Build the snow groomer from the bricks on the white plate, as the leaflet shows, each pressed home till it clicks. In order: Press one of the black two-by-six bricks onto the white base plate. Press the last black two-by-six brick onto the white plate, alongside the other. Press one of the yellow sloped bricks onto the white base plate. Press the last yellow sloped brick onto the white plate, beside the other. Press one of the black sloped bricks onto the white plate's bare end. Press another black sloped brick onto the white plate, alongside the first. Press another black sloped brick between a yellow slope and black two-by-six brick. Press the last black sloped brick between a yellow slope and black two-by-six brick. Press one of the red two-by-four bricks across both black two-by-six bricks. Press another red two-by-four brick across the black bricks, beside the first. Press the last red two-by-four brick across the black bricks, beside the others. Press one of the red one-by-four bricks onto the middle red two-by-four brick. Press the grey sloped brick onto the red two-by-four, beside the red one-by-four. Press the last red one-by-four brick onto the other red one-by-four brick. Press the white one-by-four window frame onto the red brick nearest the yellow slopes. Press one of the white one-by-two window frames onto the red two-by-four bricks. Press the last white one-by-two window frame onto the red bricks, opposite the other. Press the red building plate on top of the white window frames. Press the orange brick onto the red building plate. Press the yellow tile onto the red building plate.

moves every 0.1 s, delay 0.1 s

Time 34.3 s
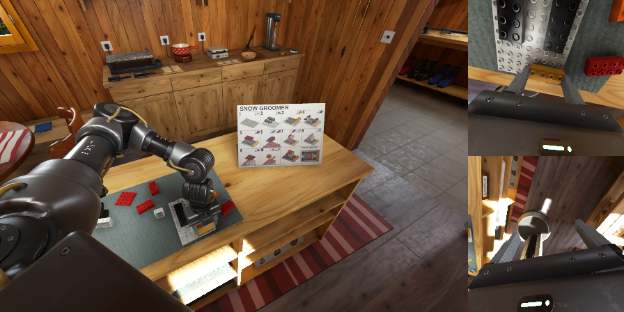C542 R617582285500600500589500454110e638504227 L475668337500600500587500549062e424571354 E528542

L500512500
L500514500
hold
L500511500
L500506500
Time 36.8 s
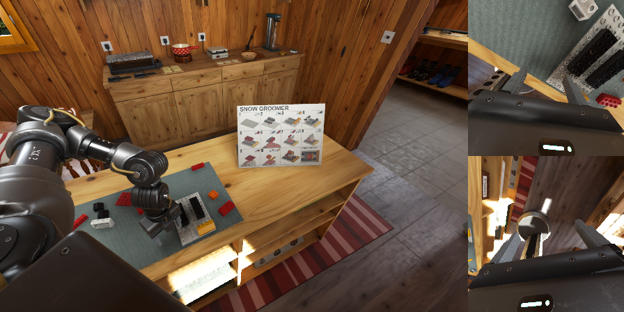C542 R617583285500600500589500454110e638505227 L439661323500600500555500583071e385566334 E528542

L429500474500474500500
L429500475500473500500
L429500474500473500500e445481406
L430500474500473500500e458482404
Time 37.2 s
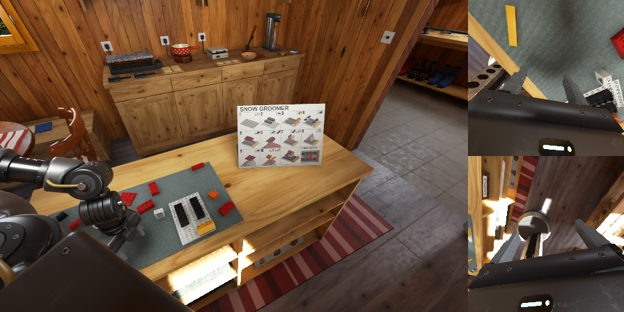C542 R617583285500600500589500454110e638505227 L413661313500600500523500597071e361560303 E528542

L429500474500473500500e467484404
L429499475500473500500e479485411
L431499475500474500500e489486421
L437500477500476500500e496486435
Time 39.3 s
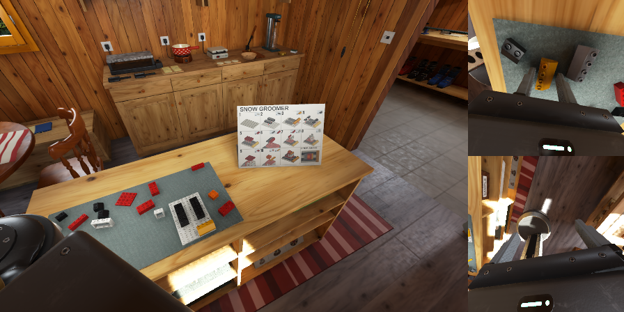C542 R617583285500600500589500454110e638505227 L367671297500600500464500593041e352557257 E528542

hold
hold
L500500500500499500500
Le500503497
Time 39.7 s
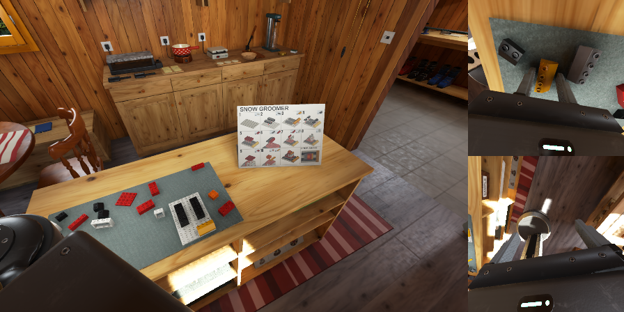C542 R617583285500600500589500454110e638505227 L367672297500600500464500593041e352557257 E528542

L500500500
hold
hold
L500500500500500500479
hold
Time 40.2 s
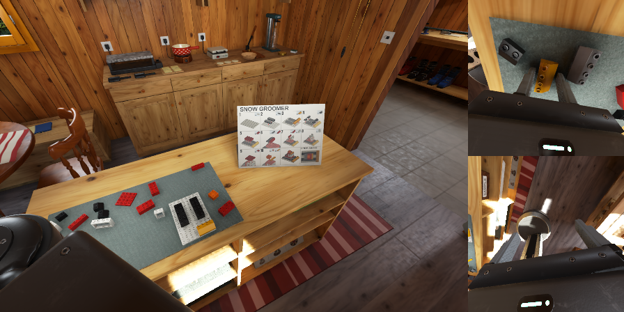C542 R617583285500600500589500454110e638505227 L367672297500600500463500593040e352558257 E528542

hold
hold
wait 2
L507491502500506500500
L515483505500514500500
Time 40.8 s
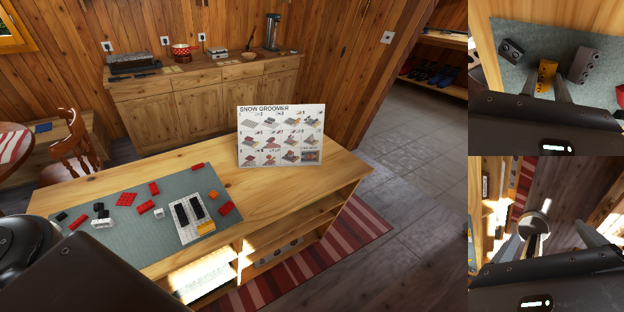C542 R617583285500600500589500454110e638505227 L368671297500600500465500594031e352557257 E528542

L528476509500525500500
L539477512500535500500e500491522
L551484516500545500500e501498537
L558493519500552500500e503507553
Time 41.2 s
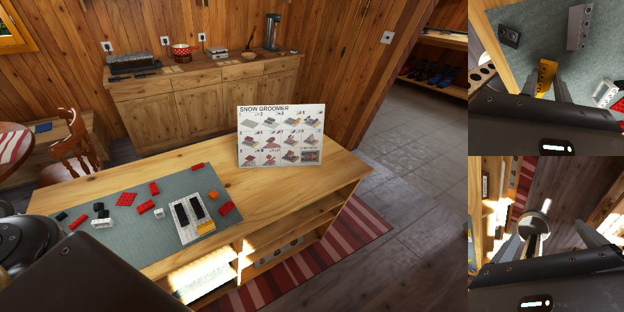C542 R617582285500600500589500454110e638504228 L384662302500600500515500599031e352553265 E528542

L562499520500555500500e508512566
L562500521500556500500e515514574
L563500520500556500500e524516581
L563500520500557500500
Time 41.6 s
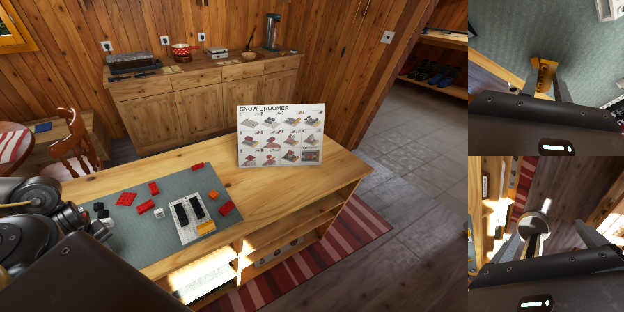C542 R617583285500600500589500454110e638504227 L408663310500600500578500562031e357558292 E528542

L563501519499557500500
L564500520499557499500
L563500520500556499500e560512576
L563499520500556499500e566509570
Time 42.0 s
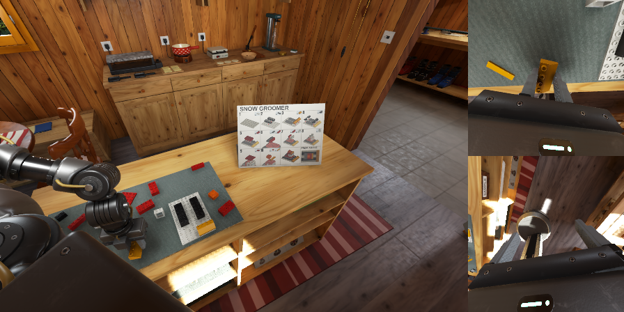C542 R617582285500600500589500454110e638504227 L431663318500600500600500492031e374564323 E528542

L563499521501556500500e571507563
L561499520500555500500e570506551
L556500517500550500500e564504539
L548500515500543500500
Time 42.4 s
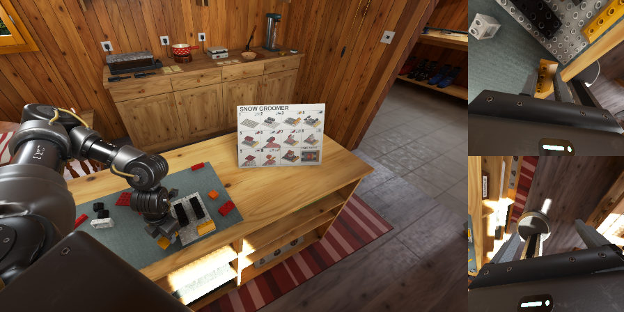C542 R617582285500600500589500454110e638505227 L453662326500600500571500429031e400566345 E528542

L536501511500532499500
L524504507500521499500
L511503503500511499500
L504501501
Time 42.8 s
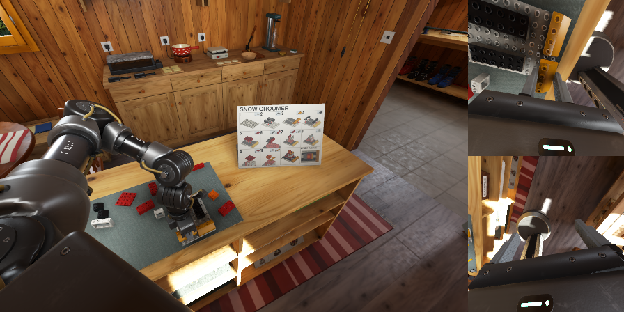C542 R617583285500600500589500454110e638505227 L462664328500600500550499413031e411568350 E528542

hold
L500500500
hold
hold
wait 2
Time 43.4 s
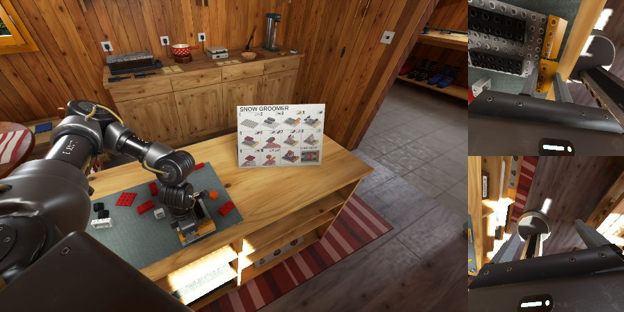C542 R617583285500600500589500454110e638505227 L462664329501600500550499413031e411568350 E528542

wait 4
L500501500
L500503500
L500507500
L500509500501500501500
L500511500
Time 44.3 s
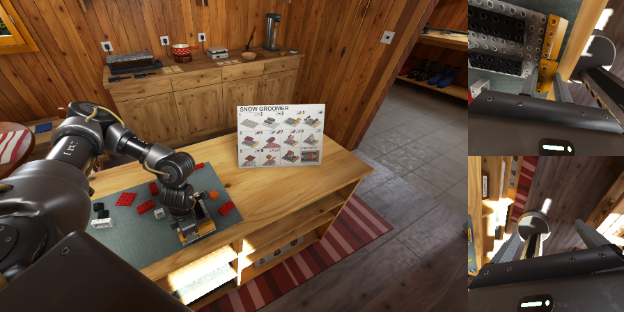C542 R617583285500600500589500454110e638505227 L462666329500600500550500413031e412569350 E528542

L500510500
L500509500
L501507500
L500508500
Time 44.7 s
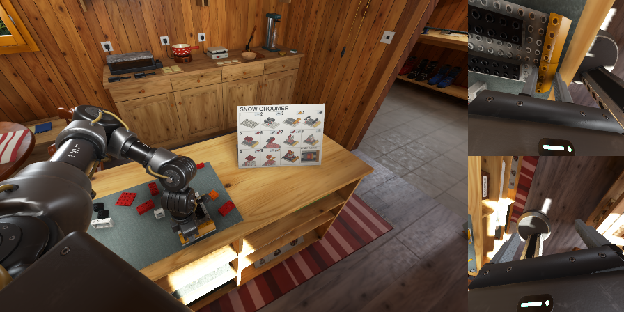C542 R617583285500600500589500454110e638505227 L462670329500600500550501413031e413572350 E528542

L500509500
L500511500
L500511500
L500505500499500499500
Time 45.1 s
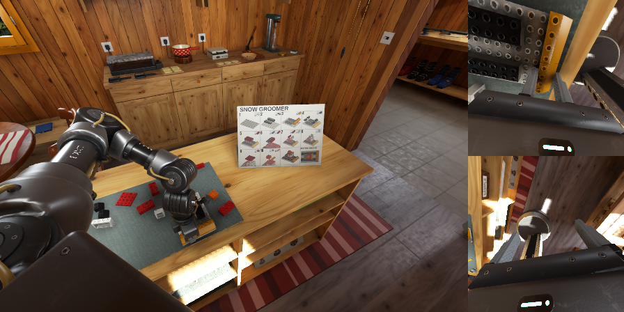C542 R617583285500600500589500454110e638505228 L462671330499600501549501413031e413573351 E528542

L500501500
L500500500
hold
hold
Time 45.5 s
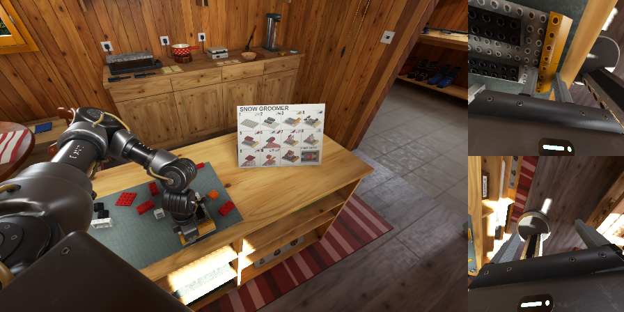C542 R617583285500600500589500454110e638505227 L462670329500600501549501413031e413573350 E528542

hold
hold
L500500500499500500510
L500500500499500500508
hold
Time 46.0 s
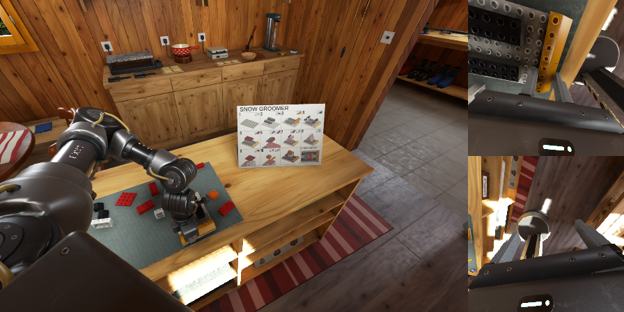C542 R617583285500600500589500454110e638505227 L462670329499600501549501413036e413573350 E528542

hold
L500497499
L500491499
L500485500
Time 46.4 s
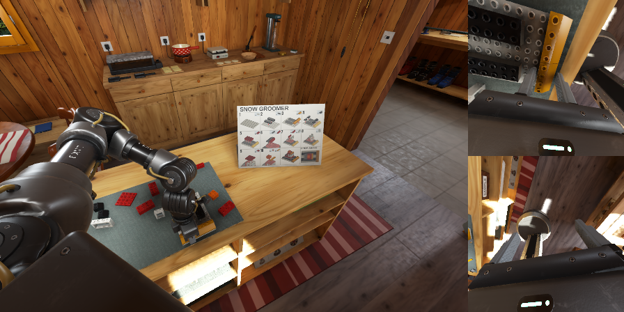C542 R617583285500600500589500454110e638505227 L462669329500600500549500413039e413572350 E528542

L500483500
L500486500
hold
hold
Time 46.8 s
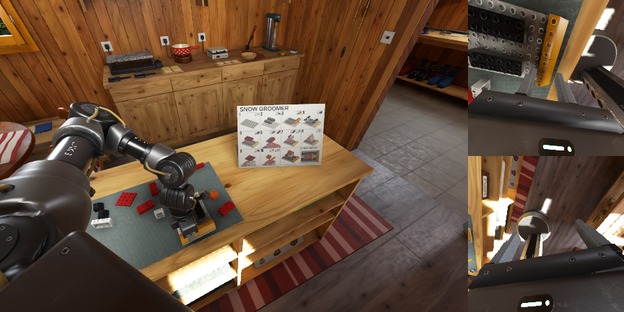C542 R617583285500600500589500454110e638505227 L462664329500600500549500413039e412569350 E528542

L500500500
hold
L500500500500500500461
L498500500
L496500501
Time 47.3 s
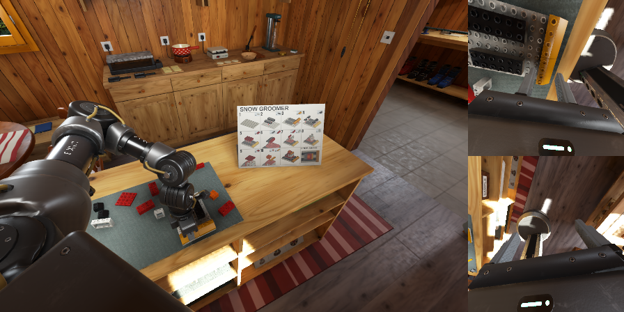C542 R617583285500600500589500454110e638505227 L462664329500600500549500413029e412569350 E528542

L496501501
L498502501
L500504500
L500505500
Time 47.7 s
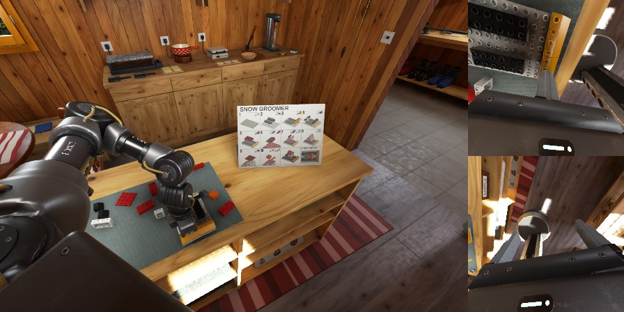C542 R617583285500600500589500454110e638505227 L461665329500600500549500413000e411569350 E528542

L500508499e502502501
L500509500
L500511499
L500513499
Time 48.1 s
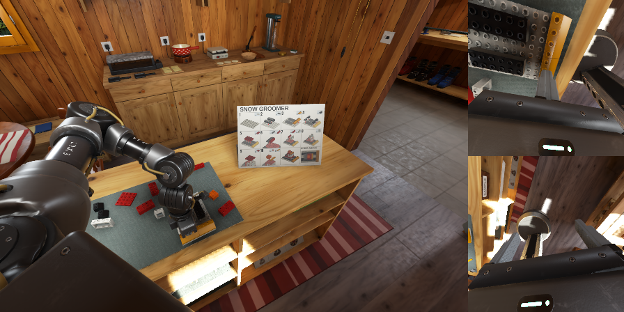C542 R617583285500600500589500454110e638505228 L461666330500600501549501413000e411569351 E528542

L500514499
L500513499
L500508499
L499503499
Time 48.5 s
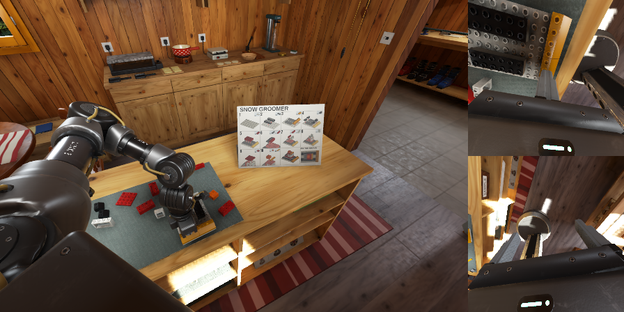C542 R617583285500600500589500454110e638505228 L461666330499600501549502413000e411569351 E528542

L499502499
hold
hold
hold
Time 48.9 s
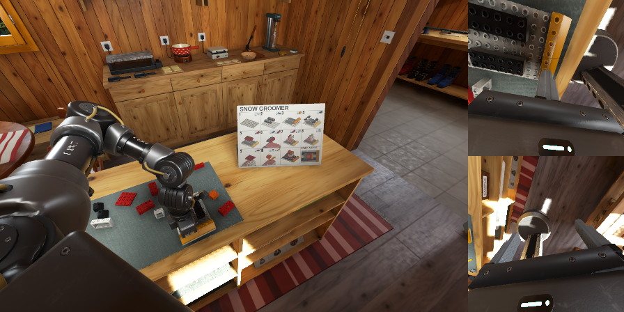C542 R617583285500600500589500454110e638505227 L461665329500600500549501413000e411569350 E528542

hold
L492494502499500500540
L482487504499500500540
L466485508500501500540
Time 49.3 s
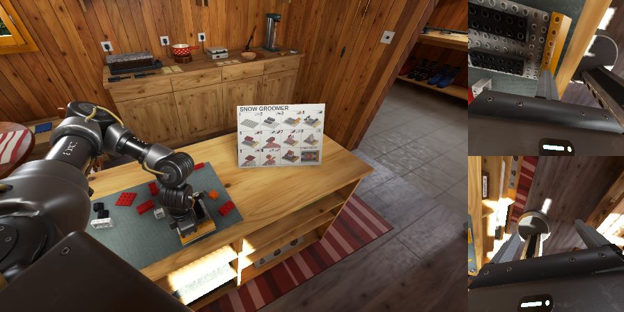C542 R617583285500600500589500454110e638505227 L459664329500600500549500413000e407567348 E528542

L452490510500502500533
L438495514500503500500
L429498517500503500500
L423500518500503500500
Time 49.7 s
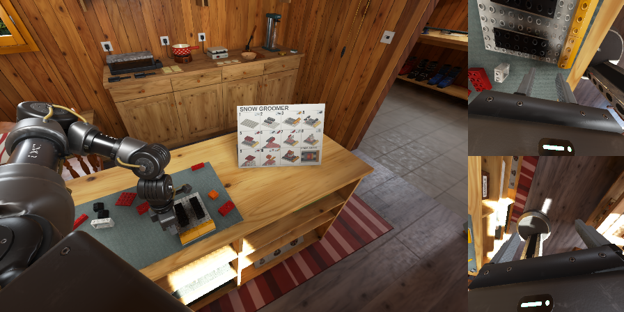C542 R617583285500600500589500454110e638505227 L437660335500600500546500411041e383563333 E528542

L421500519500503500500
L422500518500503500500
L422500518501503500500
L423500518501503500500
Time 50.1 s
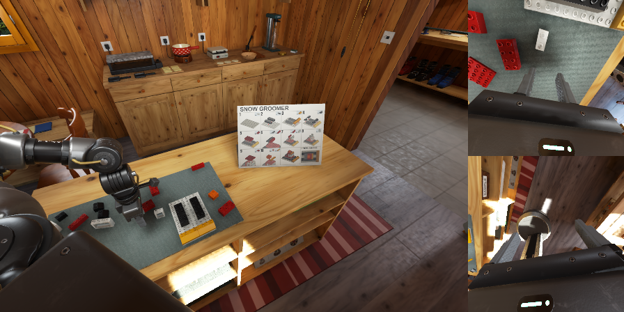C542 R617583285500600500589500454110e638505227 L411661340500600499544499410041e365560311 E528542

L424500519501503500500e481498463
L431500517500503501500e489500475
L441500514500503501500e493502484
L458500510
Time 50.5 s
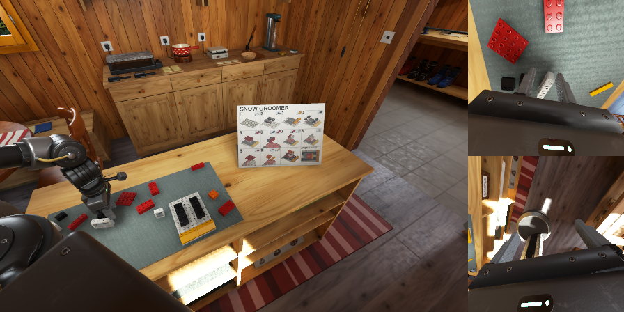C542 R617582285500600500589500454110e638504227 L383660347500600500540500408041e360559300 E528542

L471502507
L485501504
L494500502500501500500
hold
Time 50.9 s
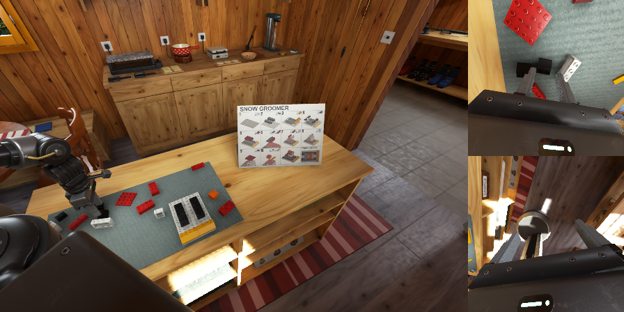C542 R617582285500600500589500454110e638504227 L373661349500600500539500408041e359560299 E528542

hold
hold
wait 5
L501508501500499500497
L501515502500498500500
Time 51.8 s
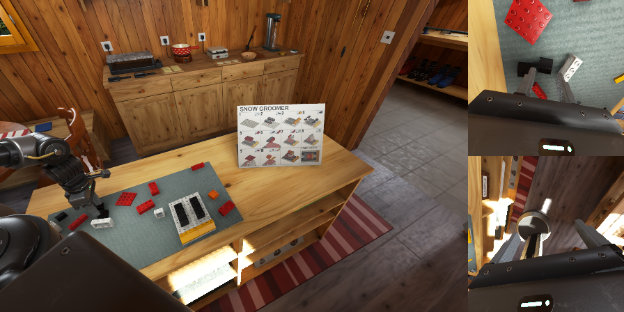C542 R617582285500600500589500454110e638504227 L373661349500600500538500408041e359560299 E528542

L501514502
L500508501
L500505500
L500506499
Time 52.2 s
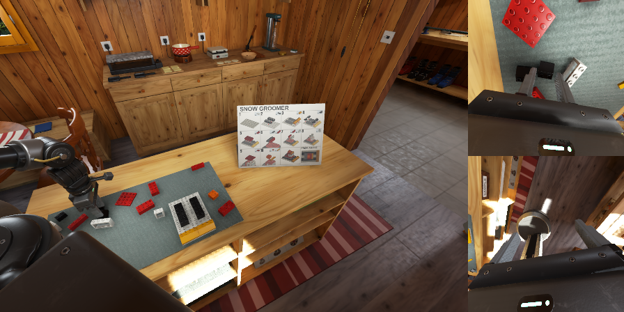C542 R617582285500600500589500454110e638504227 L373665349500600499540499408038e360560302 E528542

L500508500
L500510500
L500511500
L500509500
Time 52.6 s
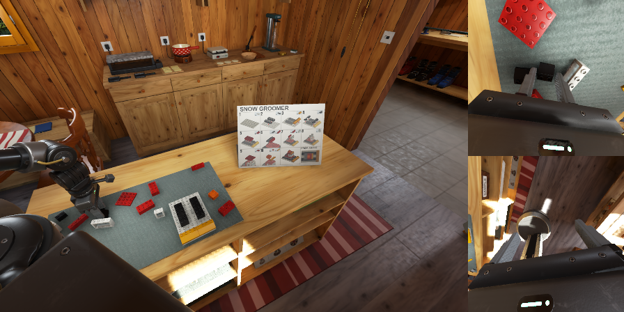C542 R617582285500600500589500454110e638505227 L373669349500600499540499408038e361560304 E528542

L500506500
L500503499
hold
L500500500
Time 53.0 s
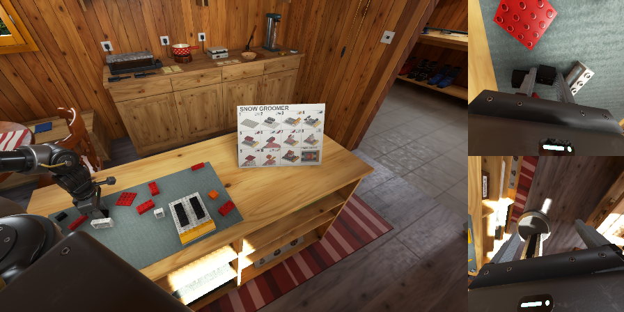C542 R617582285500600500589500454110e638504227 L373671349500600500540500408038e362561305 E528542

hold
hold
L500500500500500500482
hold
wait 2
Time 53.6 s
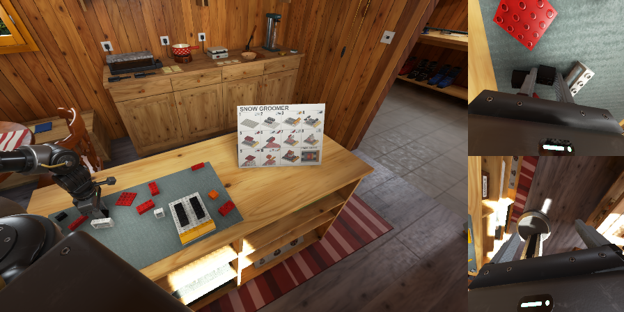C542 R617582285500600500589500454110e638505227 L373671350500600500540499408031e362561305 E528542

hold
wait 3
L500492500
L502484500501499500500
L508477501501495500500
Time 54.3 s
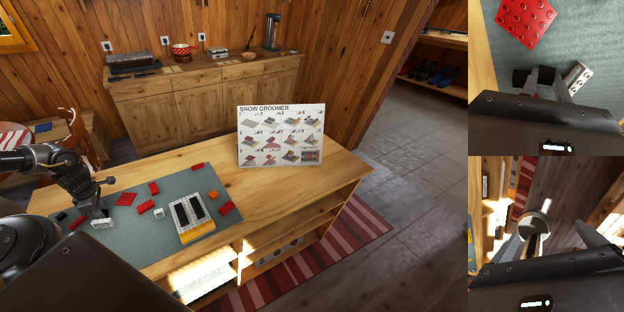C542 R617582285500600500589500454110e638504227 L373668349500600500540500408030e361560303 E528542

L517476502500488500500
L531483506499478500500
L545492509499469500500
L559499512500460500500
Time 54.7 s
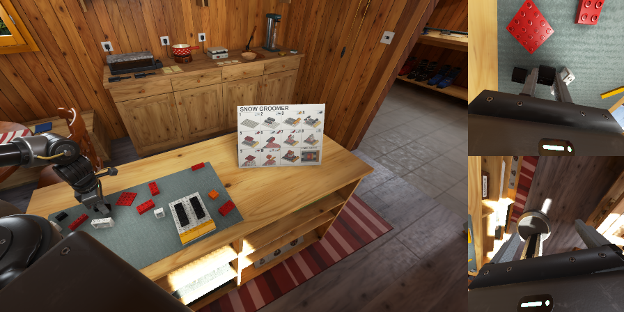C542 R617582285500600500589500454110e638505228 L383662352500600500562500422030e362560305 E528542

L567500513500454500500
L571500513500451500500
L573500513500449500500e536502549
L573500513500449500500e542501550
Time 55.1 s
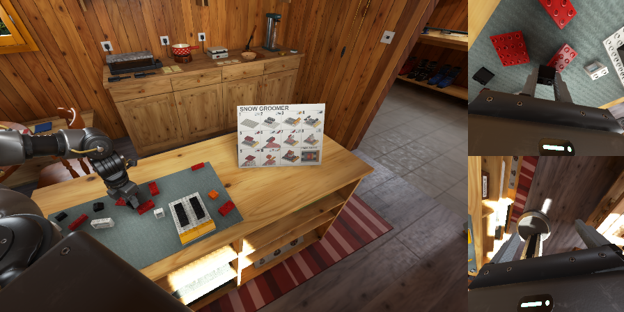C542 R617583285500600500589500454110e638505227 L409662357500600500596500473030e372561321 E528542

L571500514500450500500e544499547
L565500512500454499500
L556500510500460499500
L541501507500470500500
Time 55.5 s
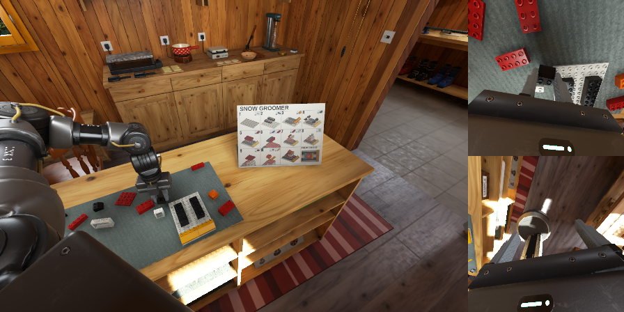C542 R617582285500600500589500454110e638504227 L434662362500600500595500532030e388561337 E528542

L528503505500480500500
L514503503500489499500
hold
L500500500
